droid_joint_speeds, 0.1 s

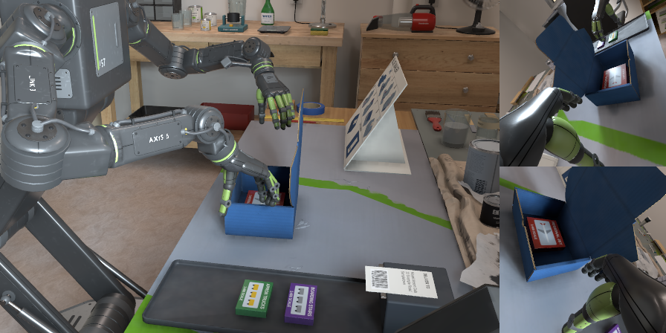R joints 44 60 -61 116 58 -52 12, 434 -186 837, 0 0 -100, 75 67 0, 89, tips 15 -5 125, 21 98 126, 4 100 125, -12 98 121, -28 98 106. L joints 18 53 -16 105 86 -67 -41, 447 248 875, 9 -15 -99, -48 86 -17, 96, tips 15 12 123, 21 -106 124, 4 -107 125, -13 -107 121, -28 -104 102. Torso joints 411. Base. Camera 567 -1153 1324, -12 92 -38, 99 13 0

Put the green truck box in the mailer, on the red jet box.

[-0.21, 0.24, 0.17, 0.05, -0.38, 0.02, 0.75, 0.16, 0.000, -0.130, -0.018, 0.000, 0.020, -0.010, 0.000, -0.037, 0.001, 0.001, -0.024, 0.000, 0.003, -0.016, 0.008, 0.00, 0.00, 0.00, 0.00, 0.00, 0.00, 0.00, 0.00, 0.000, 0.000, 0.000, 0.000, 0.000, 0.000, 0.000, 0.000, 0.000, 0.000, 0.000, 0.000, 0.000, 0.000, 0.000, 0.000, 0.000, 0.000, 0.00]
